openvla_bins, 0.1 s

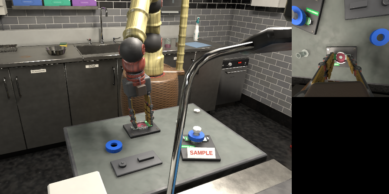R -15 90 876, 11 88 46, -91 28 -32, 46. Base. Camera 486, 3 -91 -41

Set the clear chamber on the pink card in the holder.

128 124 126 128 128 128 89 128 128 128
